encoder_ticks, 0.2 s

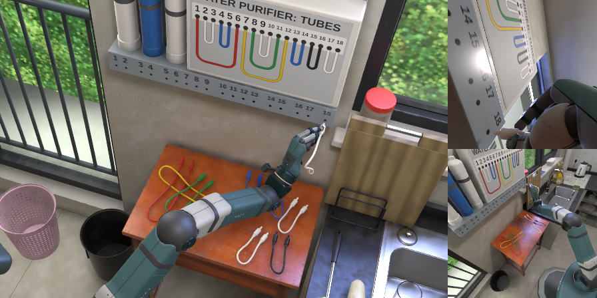R joints 26 44 79 -75 -6, 766 -325 427, 87 -49 9, -4 12 99, 1, tips 15 38 125, 16 62 125, 7 45 63. Torso joints 513. Base. Camera -333 -455 1649, 59 22 -78, 40 -91 4
2339,2545,2944,1199,1975,1,15,38,125,16,62,125,7,45,63,513,0,0,2048

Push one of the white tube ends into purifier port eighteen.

2335,2571,2913,1181,1964,0,16,49,121,17,51,122,7,45,63,513,0,0,2048
